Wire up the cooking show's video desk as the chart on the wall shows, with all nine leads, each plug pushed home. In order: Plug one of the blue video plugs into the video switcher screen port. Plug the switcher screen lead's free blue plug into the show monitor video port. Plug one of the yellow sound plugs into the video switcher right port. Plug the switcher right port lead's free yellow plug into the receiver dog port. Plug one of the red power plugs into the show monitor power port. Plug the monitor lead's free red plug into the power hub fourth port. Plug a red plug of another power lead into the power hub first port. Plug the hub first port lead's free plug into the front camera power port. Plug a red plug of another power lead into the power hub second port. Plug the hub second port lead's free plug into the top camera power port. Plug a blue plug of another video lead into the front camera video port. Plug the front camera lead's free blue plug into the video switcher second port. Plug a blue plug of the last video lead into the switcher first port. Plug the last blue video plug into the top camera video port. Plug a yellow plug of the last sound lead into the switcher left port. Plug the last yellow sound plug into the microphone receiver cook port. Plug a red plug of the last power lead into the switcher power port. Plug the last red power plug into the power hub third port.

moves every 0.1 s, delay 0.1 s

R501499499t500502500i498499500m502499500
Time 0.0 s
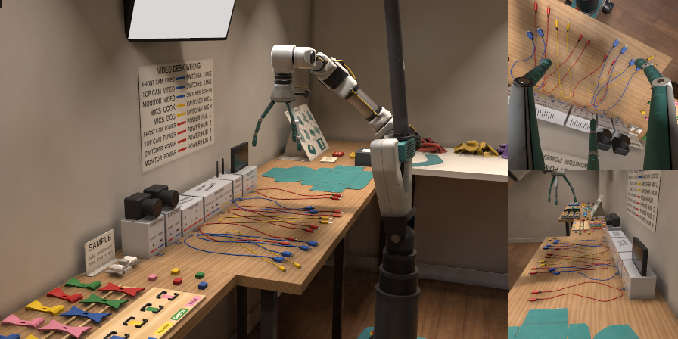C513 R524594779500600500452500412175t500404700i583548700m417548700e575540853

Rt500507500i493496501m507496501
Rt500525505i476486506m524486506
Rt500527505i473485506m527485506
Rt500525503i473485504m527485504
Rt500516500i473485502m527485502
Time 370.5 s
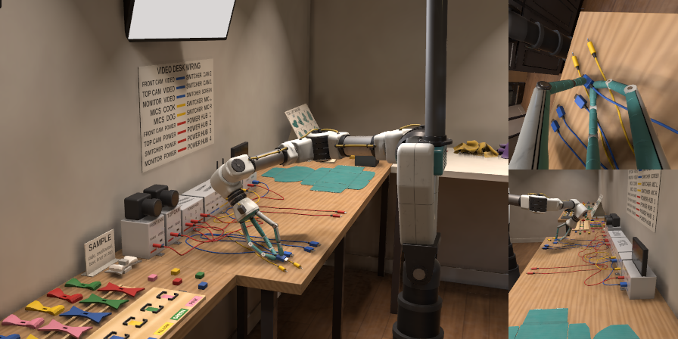C513 R516672716555576466435564540010t500478701i506504700m494503699e558595778

Rt500508498
Rt500509498i500498499m501498500
Ri499496498m501496500
Ri499494498m501494500
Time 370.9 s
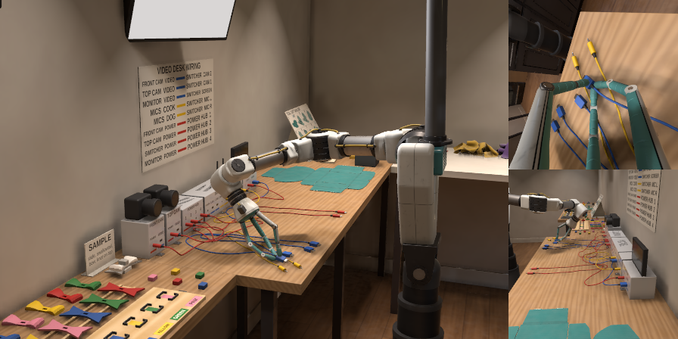C513 R516672716555576466435565540008t500484700i506505700m494505700e558595778

Ri498493498m502492499
Ri497492498m502491498
R500496498
R500487498501497501500
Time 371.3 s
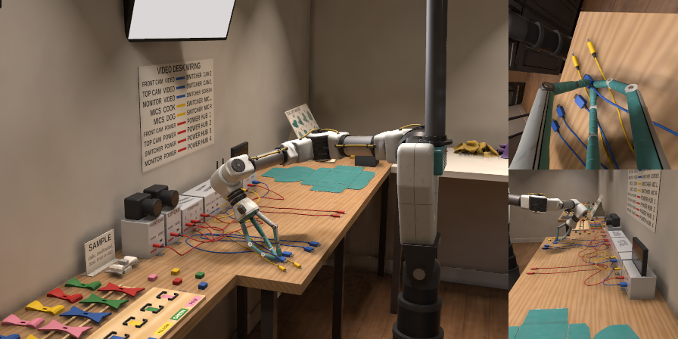C513 R516672716555576466435564540007t500484700i507503700m494503701e558595778

R497475498502490503500e492484493
R489462497503474507500e479472479
R481457495504459510500e467453463
R474461494503447511500e460442449
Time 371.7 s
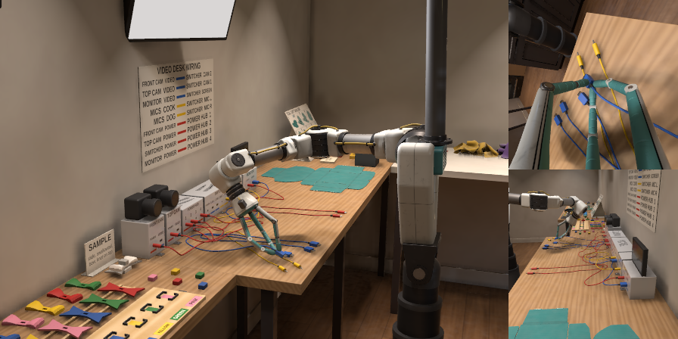C513 R515666717555579472429562534007t500484700i507502700m494502700e556591776

R470469495502442509500e463438442
R468478498501440507500e471456447
R465483499500439505500e476475452
R464488500500438502500e481492460
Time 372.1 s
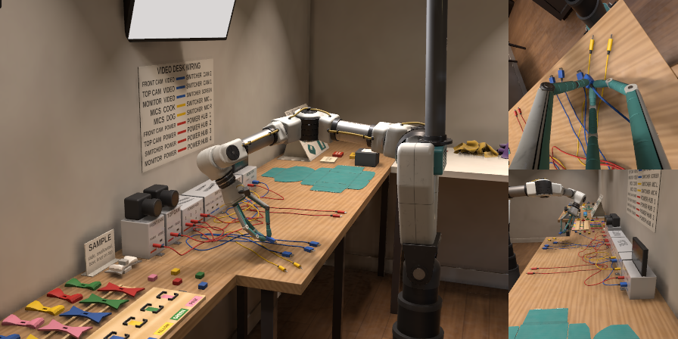C513 R505656718552585508416553486007t500484700i507502700m494502700e544573759

R462492500501438500500e484498465
R460494500503438498500e487497468
R460496500505438497500e491497475
R459498501507439497500e494494481
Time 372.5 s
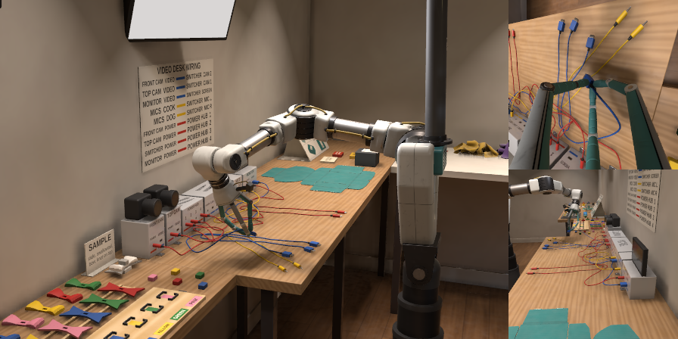C513 R492653720534586539443552436007t500484700i507502700m494502700e538570747

R459501502509439498500
R459503503511439499500
R459505505513439501500
R459507507515440504500e508492518
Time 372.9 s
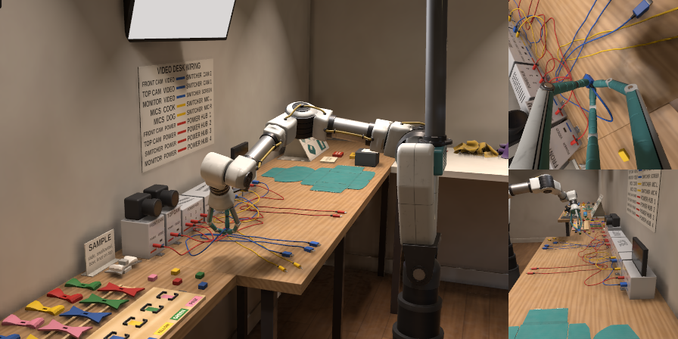C513 R476653722502581559497559420007t500484700i507502700m494502700e537568743

R459510509517441507500e511493525
R458514510518442511500
R458519512518445514500
R460525513516450518500e520536549
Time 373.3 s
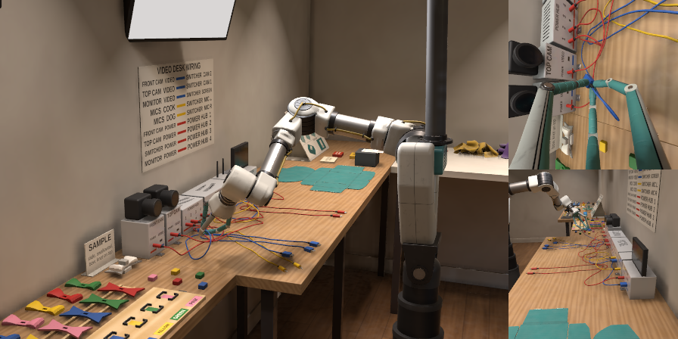C513 R459655726456568559539573445007t500484700i507502700m494502700e540566749

R465530512513457518500e523558552
R474531510510470516500e523566546
R482526508506482512500e517557529
R490516504503491507500e511538516
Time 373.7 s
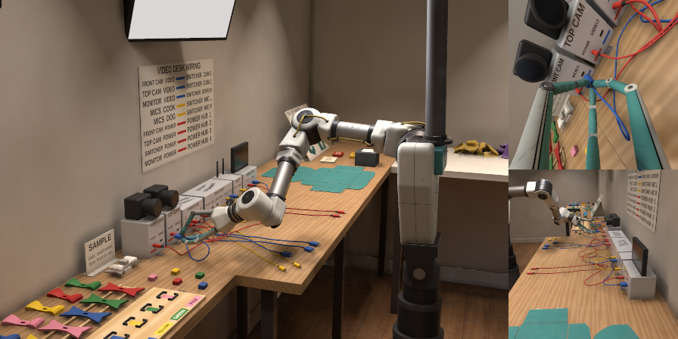C513 R444663728421549537544587479007t500484700i507502700m494502700e546579764

Re506519507
R499501499501499502500
hold
R501499499500500501500
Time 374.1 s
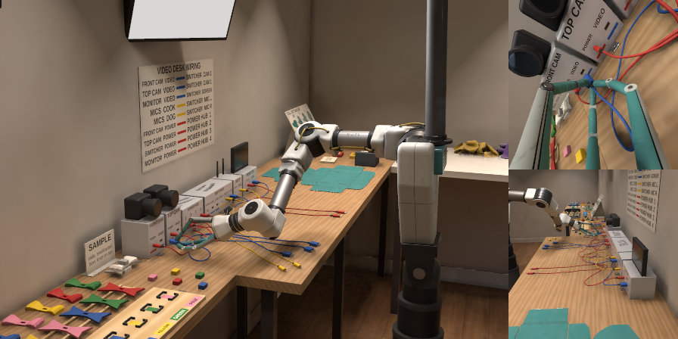C513 R441666729416543532540590485007t500484700i507502700m494502700e549588768

hold
hold
R495498502499499497500
R490496505497499494500e504496506
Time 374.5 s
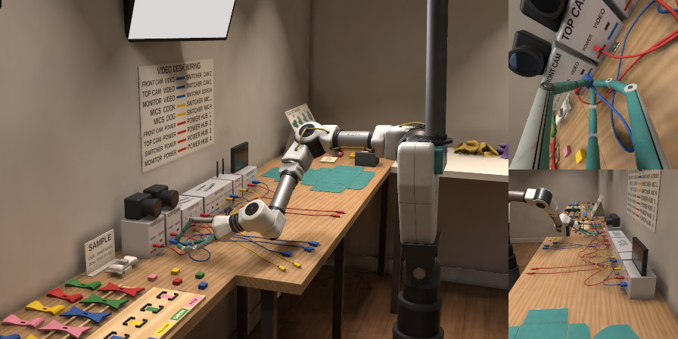C513 R441666729415542532539591485007t500484700i507502700m494502700e549589768

R487493506497498492500e506496509
R488494506496498492500e506499509
R492495504e506503508
R494496502498499496500e505505506
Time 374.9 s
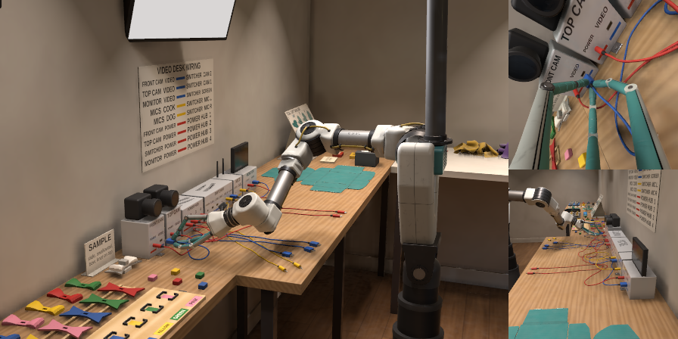C513 R438666731418549530546587483007t500484700i507502700m494502700e550587770

hold
hold
hold
hold
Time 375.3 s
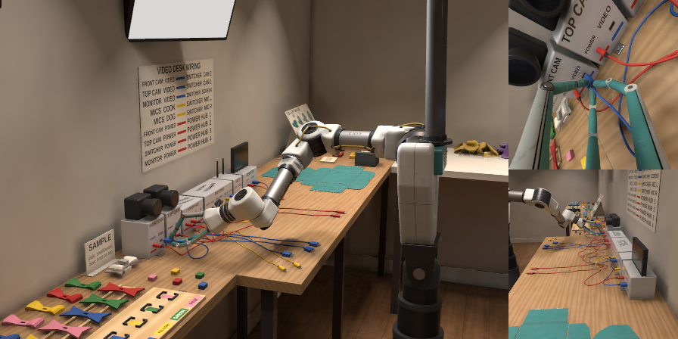C513 R436666732420553528549585482007t500484700i507502700m494502700e551588771

hold
hold
hold
R501498498
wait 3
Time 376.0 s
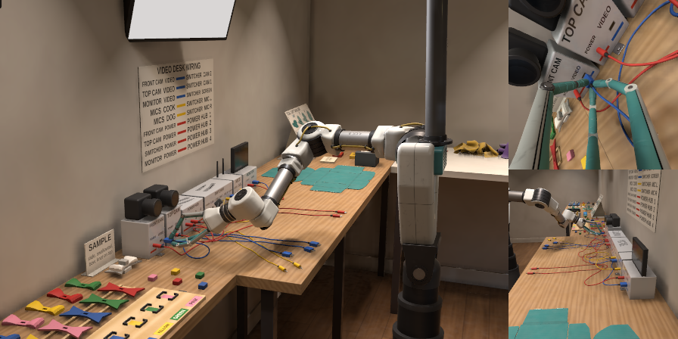C513 R436665732420553528549585482007t500484700i507502700m494502700e551588771

hold
R499499499
R498500499
R496501499
R496502499
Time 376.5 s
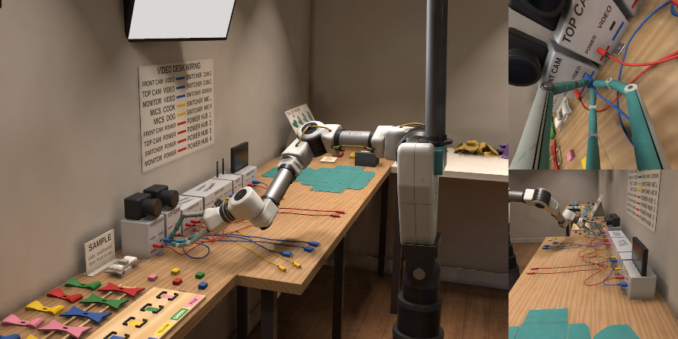C513 R436665731420553528549585482007t500484700i507502700m494502700e551588771

R496502499
R497501499
hold
R498499500500500501500
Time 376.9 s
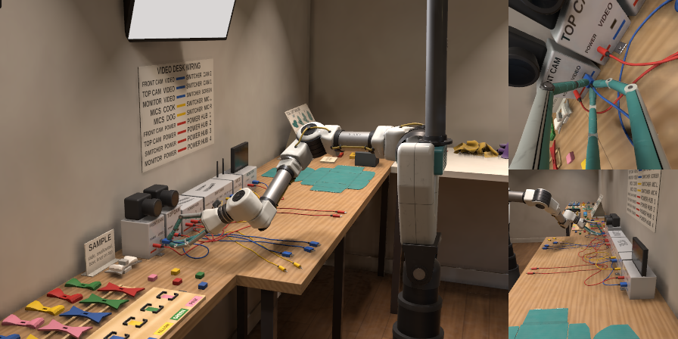C513 R435666732420553528549585482007t500484700i507502700m494502700e550589770

R499499499502500504500
R499499499503501508500
R500501499505501512500i498501500m501501499
R500501499506502516500i497502500m501502498e503533497
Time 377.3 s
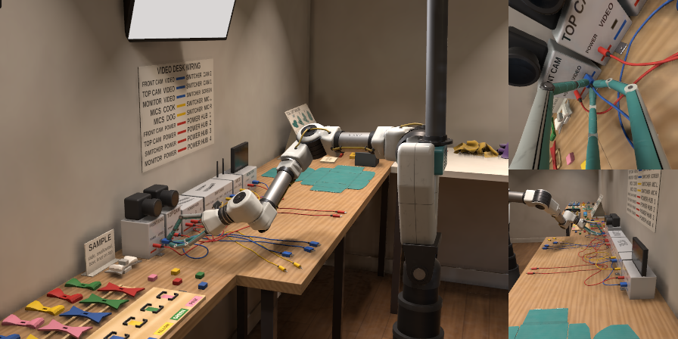C513 R434666732418550529546587482007t500484700i507502700m494503700e550591770

R501502499507502519500i496501499e505543496
R501503497507502519500i495497499m502497498
R501502497506501515500t500503499i495493498m504493498
Rt500504499i496489498m504490498
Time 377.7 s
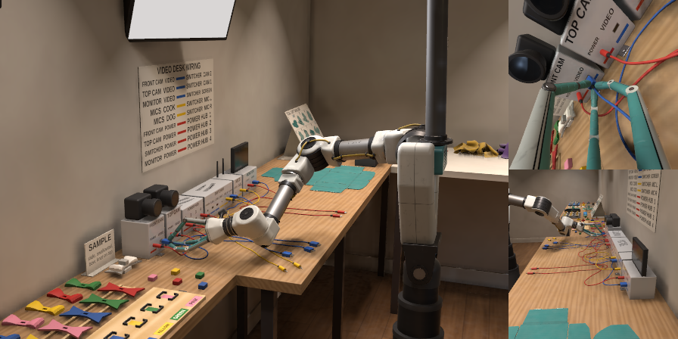C513 R434666732411532533530595488008t500488699i505507700m493507699e551602768

hold
hold
R499498500500500501500t500507498i497494499m503498500
Rm504497500
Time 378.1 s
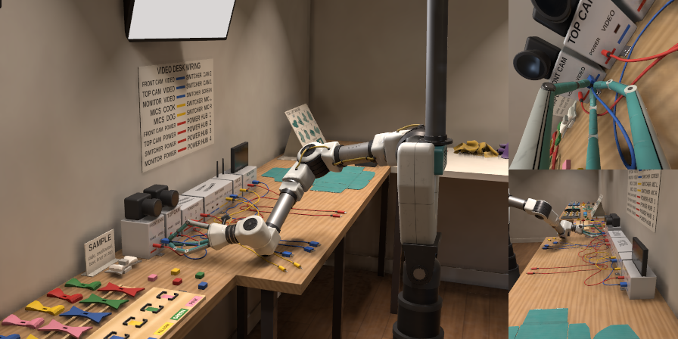C513 R434666731409524535523597491007t500486700i505505700m493504700e551606767

Rm505496499
Ri497493498m506494498
Rt500499500i500498499m506493497
Rm508492496
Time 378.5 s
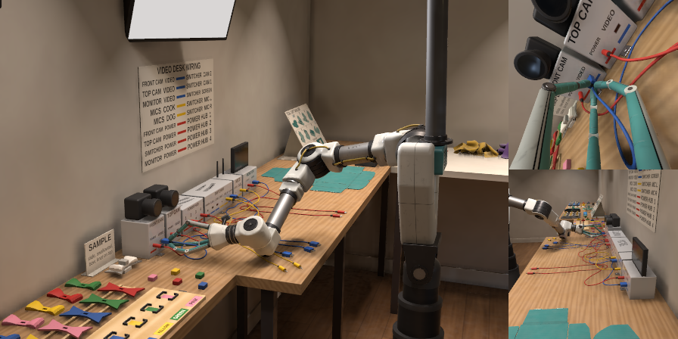C513 R434666731409524535522597490006t500487700i506505700m494505701e551606767

hold
Rt500502499m506493497
Rt500504499
Rt500506498m505494498
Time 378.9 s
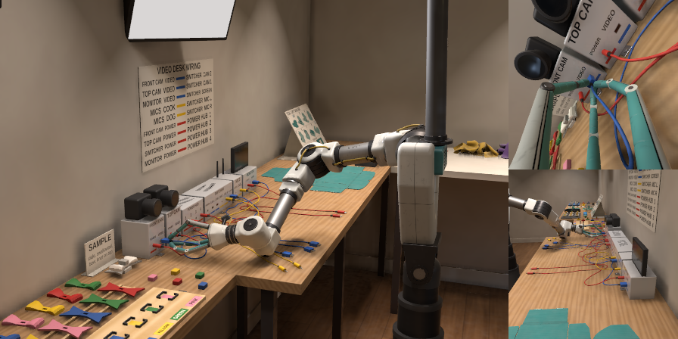C513 R434666731409524534522597490006t500485700i507504700m496504700e551606767

Rt500507498
hold
hold
hold
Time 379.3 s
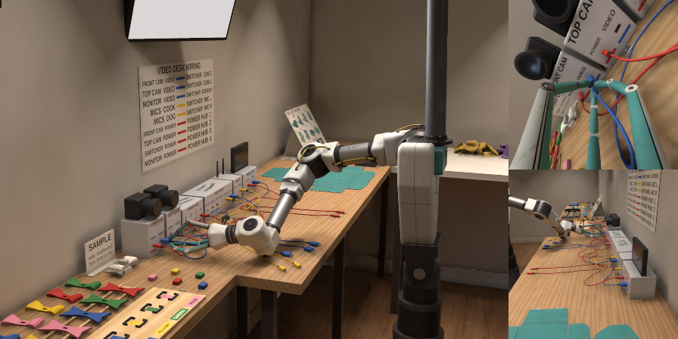C513 R434666731409524534522597490006t500487699i507505700m496505700e551606767

R499499501t500500501
R499500502
R498500503t500501500i499498499
R497499503t500504499
R496499504t500506498i499499499
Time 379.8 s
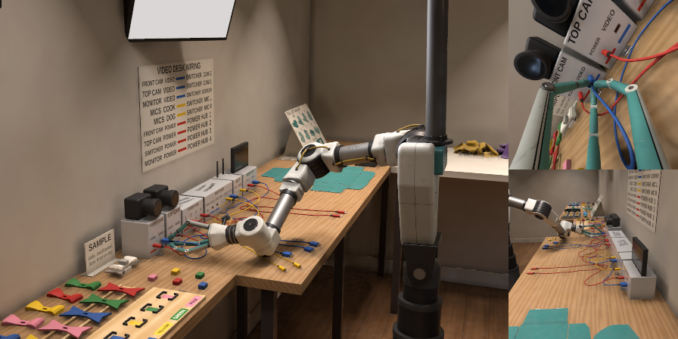C513 R434666731409524534522597490006t500485700i507504700m496504700e552606767

R495498504t500507498
hold
Rt500501500
Rt500499500i499497499
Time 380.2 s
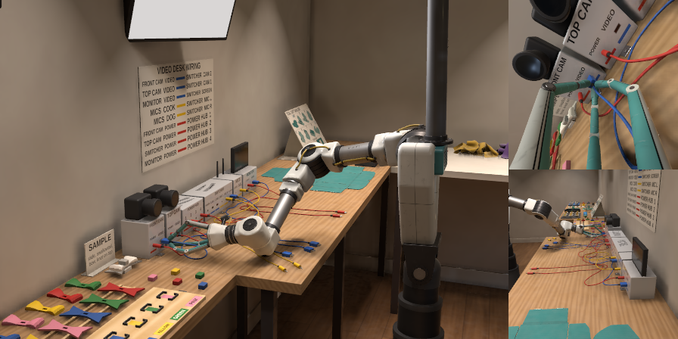C513 R434666732409524534522597490006t500487699i508506700m497506700e552606767

hold
Rm502493499
Rt500503499i499499499
R496498503t500505499
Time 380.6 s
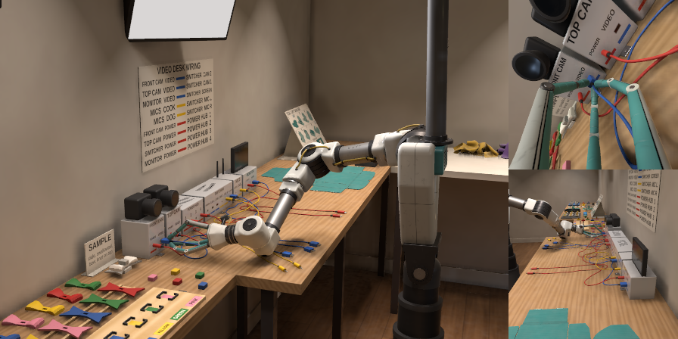C513 R434666732409524534522597490007t500485700i508504699m498505699e552606767

R495498503
R494498504
R493498505
R492497506
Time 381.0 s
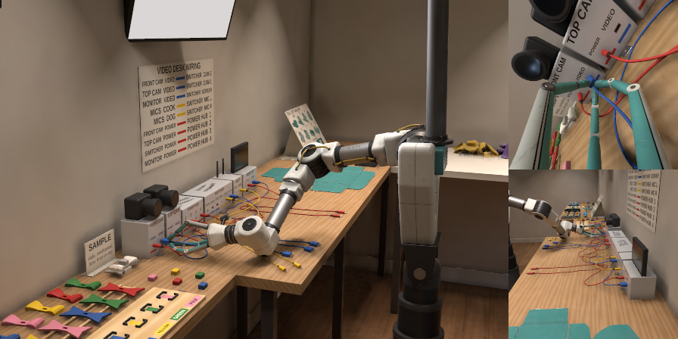C513 R433667732409524534522597490007t500487700i509505699m499506699e551606767

R491497507
R491497506t500500499
Rt500499500
R494497505t500500501i499498499
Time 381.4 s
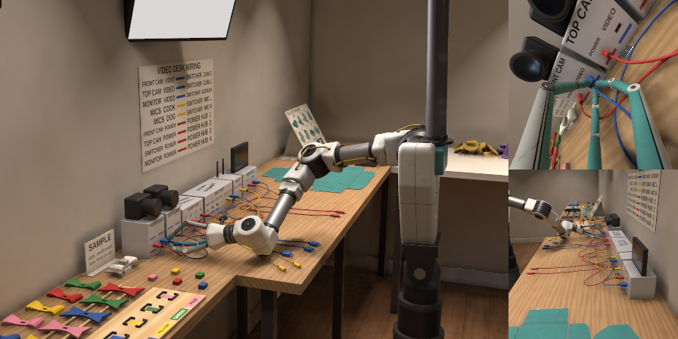C513 R433667732409525534522597490007t500486699i509506699m500506698e551606767

R496497504t500501501
R498497502t500503500
R500497501t500504499
R501498500t500505498
hold
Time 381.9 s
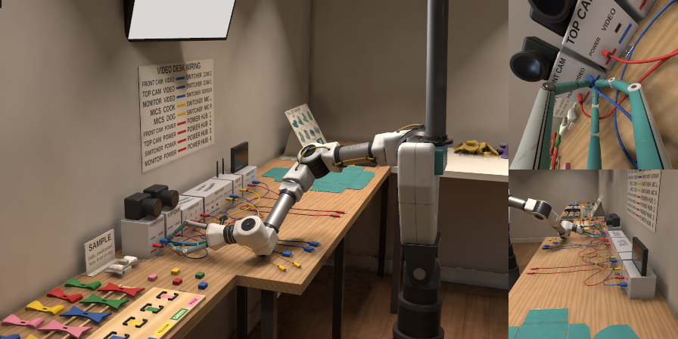C513 R433667732409524534522597490008t500486700i510505699m500506698e551606767

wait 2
R499498499
R498497498
R497497499
R496497501
